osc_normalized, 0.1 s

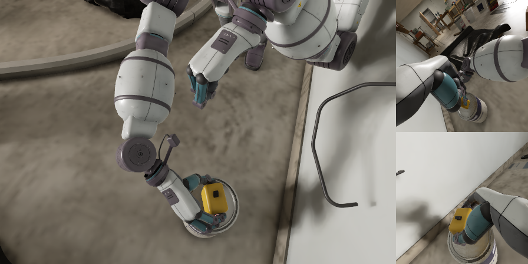R 936 111 266, -43 66 -62, 84 54 -2, 74, tips 21 10 153, 29 104 155, 5 105 155. L 790 -1 481, 13 4 -99, -93 36 -11, 0, tips 30 -54 100, 26 -60 154, 8 -55 93. Camera 1100 56 885, -49 -9 -87, -35 93 10

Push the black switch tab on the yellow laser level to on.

[0.000, -0.001, -0.016, 0.000, 0.000, 0.000, 0.00, 0.000, 0.000, 0.000, 0.000, 0.000, 0.000, 0.000, 0.000, 0.000, 0.000, 0.000, 0.000, 0.000, 0.000, 0.000, 1.00, 0.000, 0.000, 0.000, 0.000, 0.000, 0.000, 0.000, 0.000, 0.000]
